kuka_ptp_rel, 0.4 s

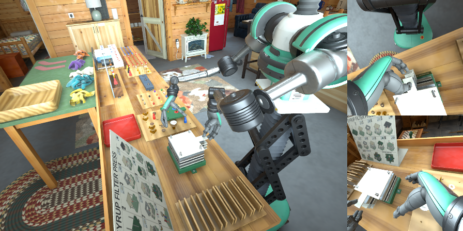R joints 30 22 -33 68 76 -67 2, 475 -61 114, -49 55 -68, 85 45 -25, 96, tips 15 -12 123, 21 106 124, 4 106 125, -13 107 122, -28 104 102. L joints 68 23 -108 108 57 -76 -48, 316 51 95, 53 43 -73, 57 45 69, 33, tips 15 -23 124, 24 -71 126, 7 -71 125, -10 -40 65, -22 -40 58. Torso joints 437. Base. Camera 418 741 719, 7 -81 -58, -100 -4 -5

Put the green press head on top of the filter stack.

R: PTP_REL {A1 -0.04, A2 0.08, A3 0.06, A4 0.07, A5 0.07, A6 -0.04, A7 -0.03}
L: PTP_REL {A1 1.66, A2 2.00, A3 2.44, A4 3.51, A5 7.09, A6 1.26, A7 -1.64}
L: GRIP(33.5)
L: SET_little({little_x 0.8, little_y 0.3, little_z 1.1})
